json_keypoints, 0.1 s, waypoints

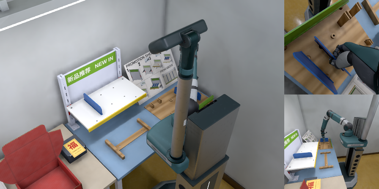R 420 -386 44, 12 -59 -80, -15 78 -61, 0, tips 19 59 114, 22 63 90, 5 64 94. Base. Camera -626 809 1466, 58 -45 -68, -62 -79 0
{"arm": {"points": [406.2, -314.2, 139.1, 421.5, -393.4, 49.7, 418.5, -377.7, 37.6], "thumb": [19.2, 59.2, 114.4], "index": [22.4, 62.8, 90.0], "middle": [4.7, 63.8, 94.4]}, "base": [0.0, 0.0, 0.000]}

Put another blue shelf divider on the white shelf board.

{"arm": {"points": [407.0, -313.6, 144.5, 421.3, -392.5, 54.6, 418.4, -376.8, 42.6], "thumb": [20.5, 64.7, 111.6], "index": [22.3, 61.9, 90.8], "middle": [4.7, 63.7, 94.7]}}
